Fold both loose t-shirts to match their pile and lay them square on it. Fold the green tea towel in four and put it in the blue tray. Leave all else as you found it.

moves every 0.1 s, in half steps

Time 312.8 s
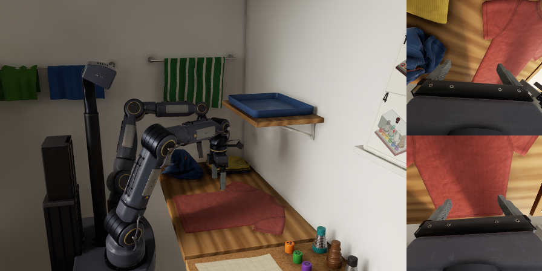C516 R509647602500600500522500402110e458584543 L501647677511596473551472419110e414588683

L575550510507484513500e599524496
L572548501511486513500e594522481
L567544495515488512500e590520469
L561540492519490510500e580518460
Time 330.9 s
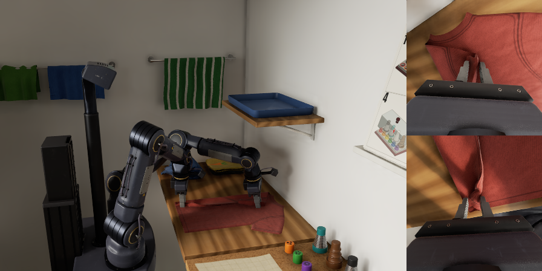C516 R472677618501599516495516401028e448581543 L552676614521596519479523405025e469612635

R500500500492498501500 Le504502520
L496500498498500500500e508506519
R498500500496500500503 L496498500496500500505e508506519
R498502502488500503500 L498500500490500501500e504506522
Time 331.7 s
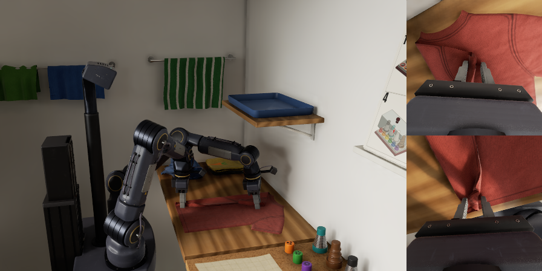C516 R472677615500600503496503400031e450582548 L551677611519598507480511403030e470612642

R495500471496498500500 L488498463496500500500
R497500472494500499500 L489498465496500498500
R497500474 L489498467
R495500473 L489498467498500500500
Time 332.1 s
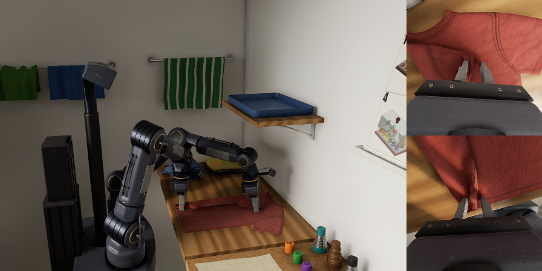C516 R471677609500600500496500400031e449581545 L549677603520598505480509403030e469611639

R495500473 L489498467
R496498476 L491498469
R496498478 L491498471
R496498480 L488498477
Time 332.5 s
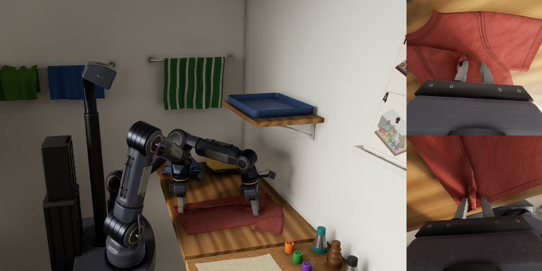C516 R471677604500600501496501400031e447581540 L547676597520598505480509402030e469612635

R498496480 L488496483498498500500
R498490482 L487490487498496500500
R498484484 L487484489498494500500
R498478484 L485478490498494500500
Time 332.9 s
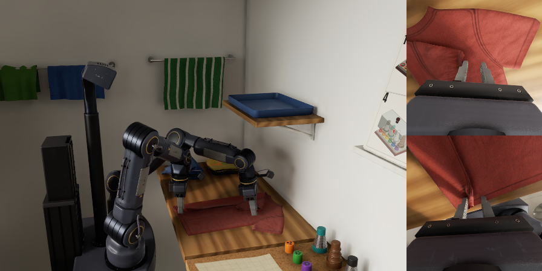C516 R471675600500600500496500400031e444580536 L545674594520598504483508402030e468611634

R500472484 L485474492500494500500
R499470486 L487470493500494498500
R499470490 L488470495498494498500
R499474494 L490476497
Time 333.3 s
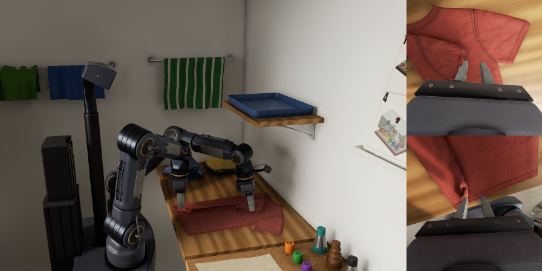C516 R471669597500600500496500400031e441580531 L542668592521598504487507401030e466608633

R498480496 L492482499500498500500
hold
hold
hold
B500498500
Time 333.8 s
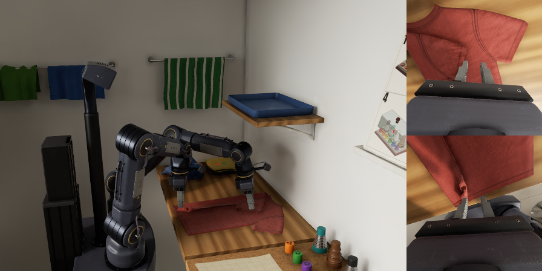C516 R471667597500600500496500400031e440580530 L542667592520598505488507401030e465607633

R498498500 B500488500
B500473500
B500464500
R501500494 B500466500
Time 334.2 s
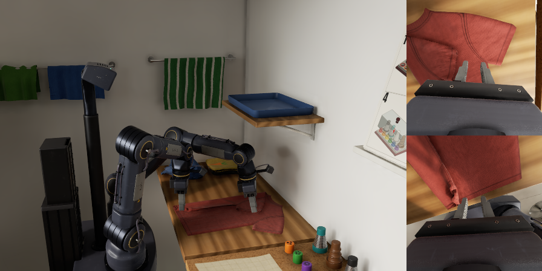C516 R473667587500600500496500400031e442580521 L544667583521598505488507401030e467607624

B500479500
hold
hold
hold
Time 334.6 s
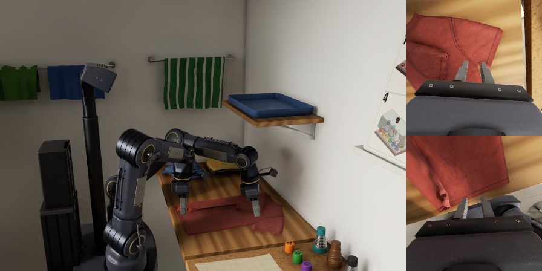C516 R474667582500600500496500400031e444580516 L545667578520598505488507401030e468607619

hold
hold
hold
hold
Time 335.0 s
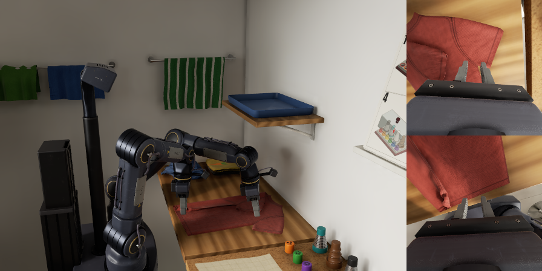C516 R475667582500600500496500400031e444580516 L545667577520598505488507401030e468607619

R504496482 L490496521
R510492459500502500500 L480492542
R518488438500506500500 L468488563500500502500
R530486423500506500500 L458486578
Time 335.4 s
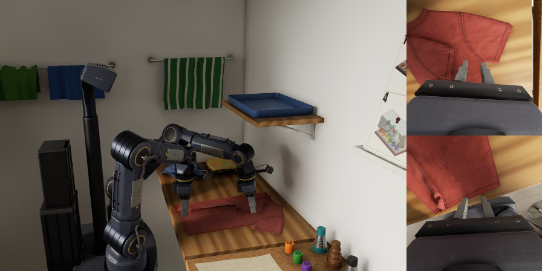C516 R477666574500600501494501400031e440581510 L541666585520598505488507401030e464602626

R540486420498506500500 L452484582498500504500
R544488426498506500500 L446486575
R547490436498506498500 L445490563500498504500
R550492447498506498500 L445492551
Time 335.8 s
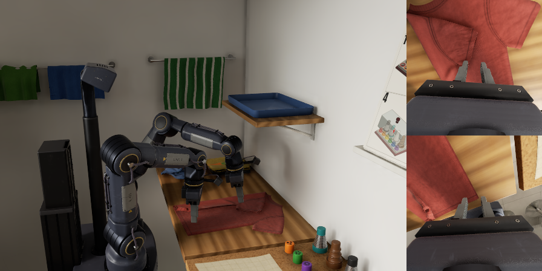C516 R486664559499600500490500400031e435582504 L532664600519598504488506401030e454593639

R557496457498506500500 L444496539500498504500
R564498466500506500500 L441498530500496504500
R573498475500506500500 L434500522500494502500
R584498480500508498500 L426498517498494502500
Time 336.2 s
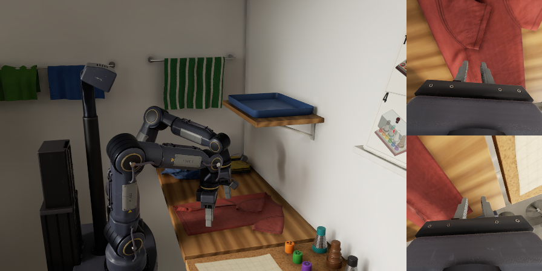C516 R501663550499600500485500401031e440582507 L518663608516599504491505401030e443588645

R594500487498506498500 L424498513498494502500
R597500494498506498500 L425498507500494504500
R594498501500506500500 L428498499500494504500
R596498510500506498500 L427498491498494504500
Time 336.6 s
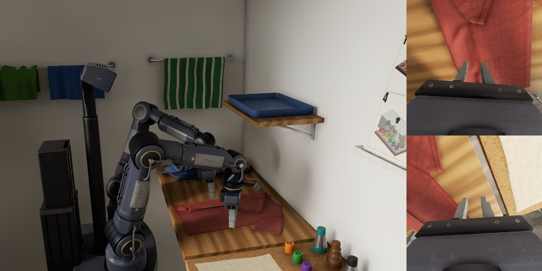C516 R522663549499600500480500402031e454583516 L502663609515599504495504400030e431584649

R593502519500508498500 L430500477498490504500
R588508529500508498500 L434502461498486504500
R587514535500508498500 L440506440497484506500
R587516539500508498500 L445508426497484506500
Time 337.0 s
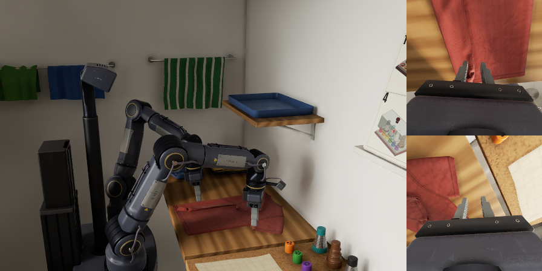C516 R539664553500600500476500403031e470589526 L489663603512599503503502400030e425582648

R575518538500508500500 L456510419497484506500
R557518532500506500500 L468512420497486506500
R544518526 L480516422497488506500
R536520524 L486522420497490508500
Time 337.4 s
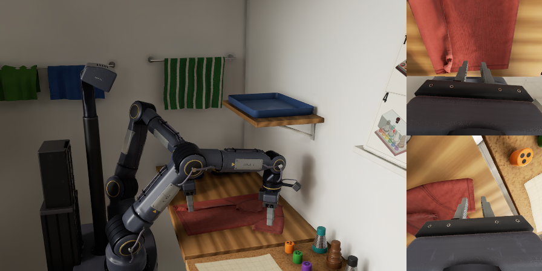C516 R556669561499600500471500404031e483599535 L481667583507600502515501401030e431582640

R524520518 L496526423497492508500
R517518516 L502530424495492508500e555520449
R509516513 L502528436495494506500e549520457
R503512508 L505520454498496504500
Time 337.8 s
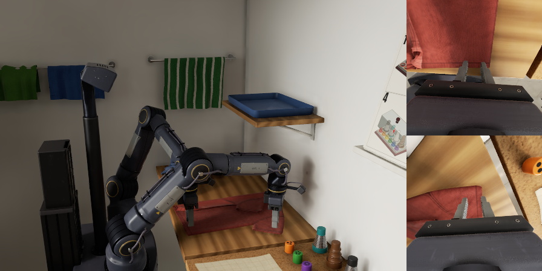C516 R560674565499600500471500404031e487603538 L481673567501600501521500402030e442586629

R500504504 L502508476
hold
hold
hold
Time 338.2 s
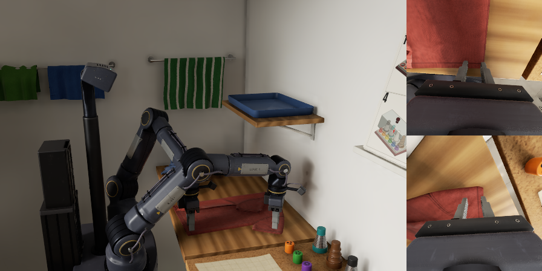C516 R560674565500600500471500404031e488603538 L482674564501600500522500402030e444587627

R498504502 L498506500
R498512502 L498514498
R498516500 L498516498
R498514500 L498514498
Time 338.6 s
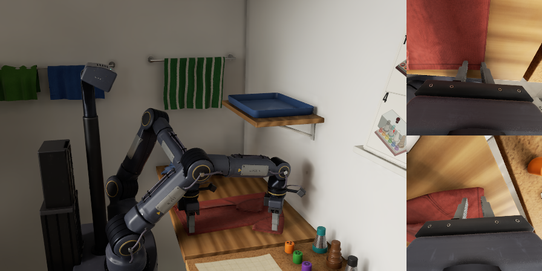C516 R560677565500600500471500404031e488604538 L482677564501600500522500402030e445587626

R498508500 L498508500
hold
L498500500500500500497
hold
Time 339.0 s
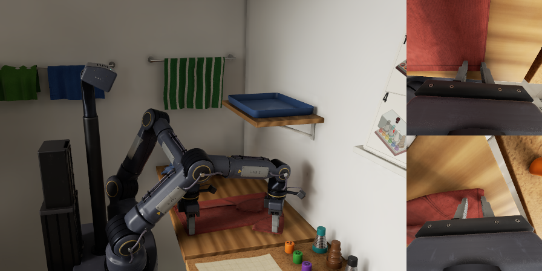C516 R560678565500600500471500404031e488604538 L482678564501600500522500402030e445587625

R498498502
L498498502500500500508
hold
hold
hold
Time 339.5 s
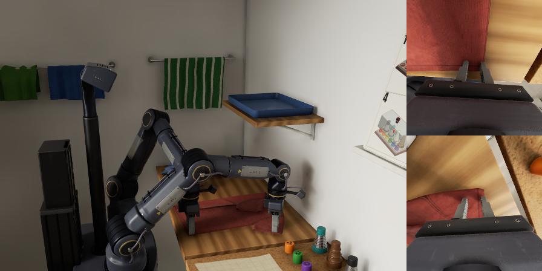C516 R560678565500600500471500404031e488604538 L482678564500600500522500402028e445588625

R498502500 L498502500
R498504500 L498504500
R498506500 L500504500
R498504502500500500497 L498506502
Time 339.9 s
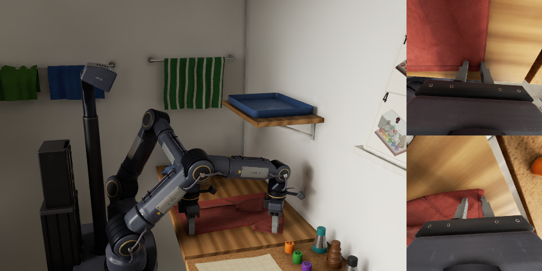C516 R560679565500600500471500404031e489604538 L482679564500600500522500402028e445588625

R498506502500500500508
R498506502500500500492 L498504502500500500495
hold
hold
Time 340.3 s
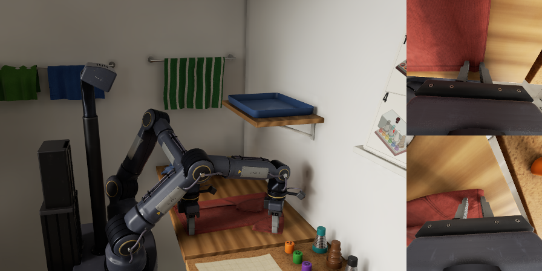C516 R560679565500600500471500404029e489604538 L482679564500600500522500402023e445588625

hold
hold
R498504500500500500503
R498504500500500500497 L498506500500500500497
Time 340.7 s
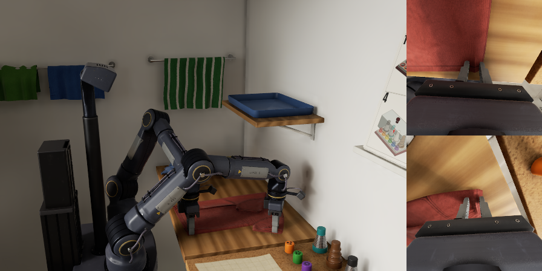C516 R560679565500600500471500404023e489604538 L482679564500600500522500402020e445588625

R498506502 L498504502
R498504504500500500490 L498504504500500500496
R499504506500500500490
R499506506500500500493 L498504504498500500496
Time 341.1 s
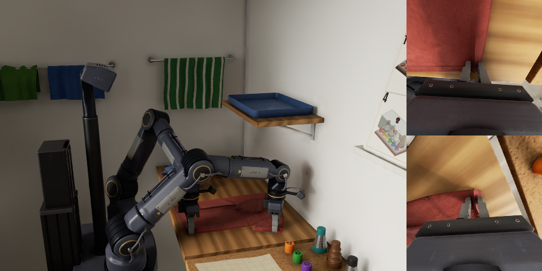C516 R561679566500600500471500404016e489604539 L482679564500600500522500402013e445588625

R499504506 L497504506
R499504506502500500493 L497504506500500500497
R499504506 L497506508
R499504506 L497506506500500500497
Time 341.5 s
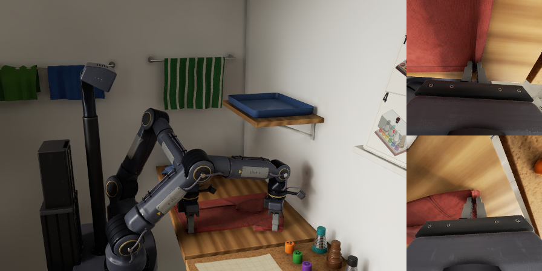C516 R561679567500600500470500404009e489604539 L481679565500600500522500402009e445587626

R499504506500500500497 L497504508
R499504506
R499504506 L497506508
R499504506 L497506508
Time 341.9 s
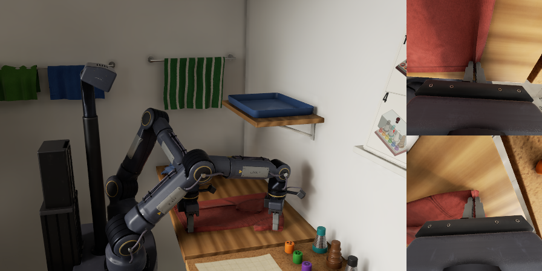C516 R561679567500600500470500404005e489605540 L481679566501600499522499402005e445587627

R499504506 L497504508
R499506506 L497504508
L497506506
R498504504
hold
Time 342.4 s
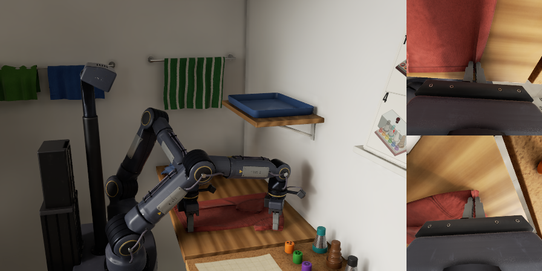C516 R561679568500600500470500404005e490605540 L481679566500600499522499402005e444587627

hold
R498506502 L498504504
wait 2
R498496504498496498500 L498502504500498500500
R498484504496492498500 L498498504498498498500
R495468506494486495500 L498492504496498498500
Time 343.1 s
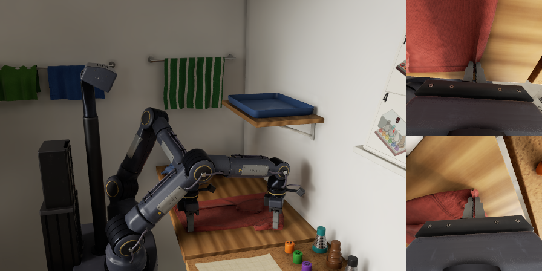C516 R561678569501600499473499404005e489605541 L481678567501600499522499403005e444587628

R495454510495482493500 L498486502494498495500
R494450516493480491500 L496484502492498495500
R492452519493480493500 L496484504490498495500
R489456527491478493500 L497486506490498495500
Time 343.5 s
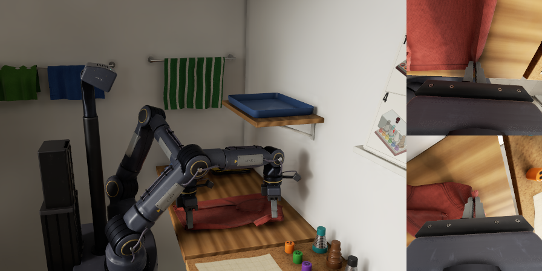C516 R560668571507600494487495401005e485601542 L481675567504600494524493403005e440585631

R489460531491478493500 L497488508492498495500
R486462537491478493500 L495490510492498495500
R486466537490480495500 L495490510492498495500
R486470541490480495500 L495492512492498497500
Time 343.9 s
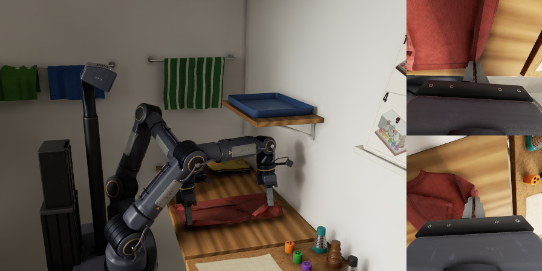C516 R558659580513598488505487401005e482599547 L480673569508599487525486404005e436584636

R486476543490480495500 L495492510492498497500
R485480545490480495500 L495492510492498495500
R483484545490482495500 L495492510492498495500
R483486547490482495500 L495496512492498495500
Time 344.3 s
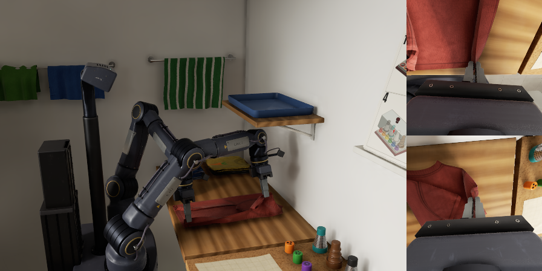C516 R555655590519597483518480404005e480599553 L480672571511598482526479406005e432582640

R485488547490482497500 L495496512492498497500
R483494547490480497500 L495496512492498497500
R483496549490480497500 L495498512494498495500
R483502549488480497500 L495500512494498495500
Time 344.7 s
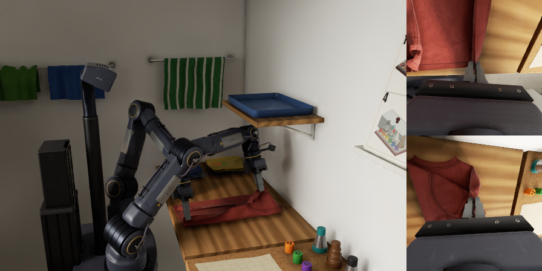C516 R552654599523595480530473408004e478601560 L479671574514596477526474407005e428582644

R485504547488480497500 L495500512492498497500
R483508545488480497500 L495500512492498497500
R483510545488480497500 L495502512492498495500
R486516543488480497500 L495502510492498495500
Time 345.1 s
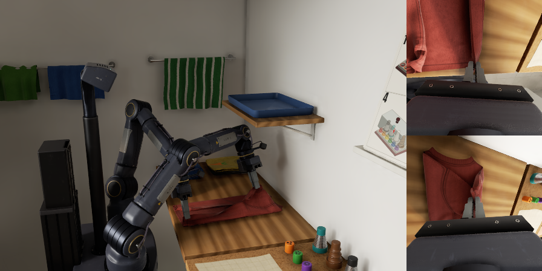C516 R548656610529592475544463418004e476604568 L478672577517594472527468409005e424581647

R486522543486480497500e501522530 L495504510492498495500
R486526539486478499500e506524525 L497506510490496495500
R486530537486478499500e502522524 L497506508490496497500
R489534531486478499500e502520524 L495508506492498497500
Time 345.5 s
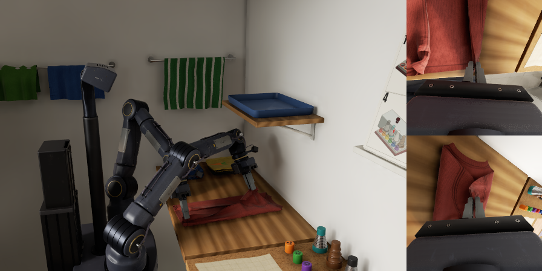C516 R546662619535589470555455430004e476608574 L477673579521592466528461412005e421582650

R489538527486478499500e500518522 L495508506492498495500
R492540517488484499500 L498510504494498497500
R493540513492490499500 L498510502496498498500
R497532506498496500500 L498510500
